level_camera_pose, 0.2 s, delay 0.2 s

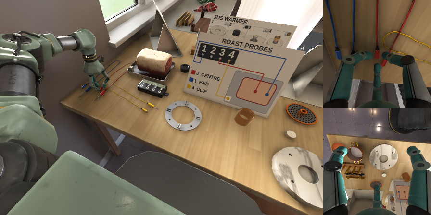R 521 294 20, 0 100 0, -64 0 77, 142, tips 0 -82 147, 71 41 147, -71 41 147. L -342 528 576, -3 99 -14, 95 8 30, 27, tips 0 21 146, 19 -11 146, -19 -11 146. Base. Head 25 51. Camera 1417, 0 78 63, 100 0 0
R630574255500600500436500577142t500500500i500500500m500500500 L415632394497599486595508530027t500500500i500500500m500500500 B500500500 E500500

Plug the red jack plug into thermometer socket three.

L415634395497599487595507531027i499501500
